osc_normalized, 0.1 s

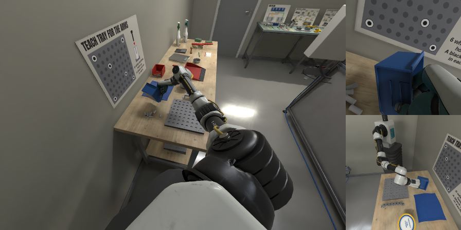R 573 -415 1009, 10 36 -93, 91 35 23, 0, tips 15 41 124, 21 55 125, 3 50 125, -13 47 122, -28 49 110. Base. Head -43 50. Camera 49 -58 1542, 47 -43 -77, -68 -74 0

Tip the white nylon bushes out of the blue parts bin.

[0.023, -0.043, -0.005, -0.107, -0.030, 0.013, 1.00, 0.000, 0.000, 0.000, 0.000, 0.000, 0.000, 0.000, 0.000, 0.000, 0.000, 0.000, 0.000, 0.000, 0.000, 0.000, 0.000, 0.000, 0.000, 0.000, 0.000]
